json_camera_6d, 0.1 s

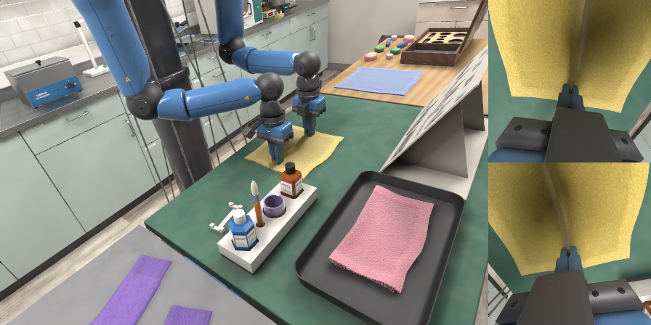R 100 -11 872, 16 82 56, 74 28 -62, 5. L 219 -104 975, 15 82 55, -74 -28 62, 4. Base. Camera 507, -15 -82 -56
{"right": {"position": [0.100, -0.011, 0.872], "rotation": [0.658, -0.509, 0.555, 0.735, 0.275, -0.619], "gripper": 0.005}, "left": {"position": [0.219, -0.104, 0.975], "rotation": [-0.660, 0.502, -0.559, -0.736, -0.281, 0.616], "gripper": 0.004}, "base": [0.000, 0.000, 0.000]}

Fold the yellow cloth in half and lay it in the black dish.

{"right": {"position": [0.098, -0.023, 0.862], "rotation": [0.658, -0.508, 0.557, 0.735, 0.273, -0.620], "gripper": 0.004}, "left": {"position": [0.218, -0.117, 0.965], "rotation": [-0.660, 0.501, -0.560, -0.735, -0.274, 0.621], "gripper": 0.003}, "base": [0.000, 0.000, 0.000]}
